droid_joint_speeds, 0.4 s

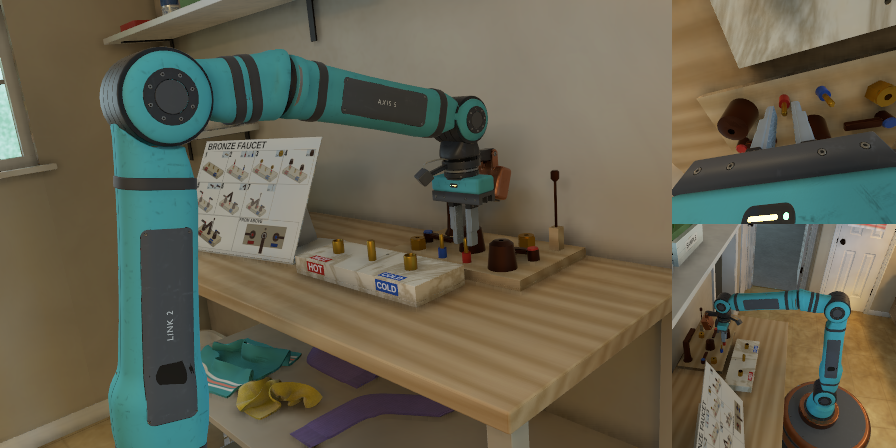R joints 1 3 101 0 75 -5, 685 -10 68, 0 0 -100, -7 100 0, 22. Base. Camera -113 -763 382, 54 81 -23, 81 -58 -11

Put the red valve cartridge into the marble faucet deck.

[0.00, 0.01, 0.03, 0.00, -0.04, 0.00, 0.80, 0.000, 0.000, 0.000]
